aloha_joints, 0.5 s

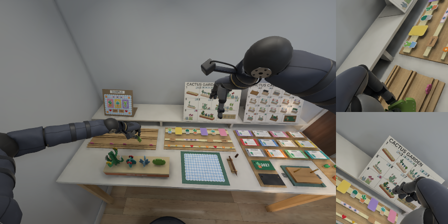R joints 100 46 -71 120 -107 98 -110, 487 -149 467, 0 0 -100, 100 0 0, 96, tips 15 -12 123, 21 106 124, 4 106 125, -13 107 122, -28 104 102. L joints 74 58 -101 100 61 -31 26, 553 234 138, 1 -3 -100, -86 51 -3, 0, tips 15 -39 124, 16 -53 126, 6 -44 65, -10 -41 58, -22 -42 52. Torso joints 809. Base. Head 5 41. Camera 134 7 728, 75 6 -66, 8 -100 0
[1.298, 1.012, -1.769, 1.739, 1.059, -0.535, 0.456, 0.00, 0.015, -0.039, 0.124, 0.016, -0.053, 0.126, 0.006, -0.044, 0.065, -0.010, -0.041, 0.058, -0.022, -0.042, 0.052, 1.745, 0.796, -1.238, 2.102, -1.859, 1.718, -1.912, 1.00, 0.015, -0.012, 0.123, 0.021, 0.106, 0.124, 0.004, 0.106, 0.125, -0.013, 0.107, 0.122, -0.028, 0.104, 0.102, 0.809, 0.000, 0.000, 0.000, 0.080, 0.719]

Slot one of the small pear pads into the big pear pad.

[1.397, 0.982, -1.845, 1.840, 1.405, -0.503, -0.029, 0.00, 0.016, -0.046, 0.122, 0.017, -0.046, 0.123, 0.006, -0.044, 0.065, -0.011, -0.042, 0.057, -0.021, -0.041, 0.053, 1.745, 0.796, -1.238, 2.101, -1.859, 1.718, -1.913, 1.00, 0.015, -0.012, 0.123, 0.021, 0.106, 0.124, 0.004, 0.106, 0.125, -0.013, 0.107, 0.122, -0.028, 0.104, 0.102, 0.808, 0.000, 0.000, -0.001, 0.082, 0.721]
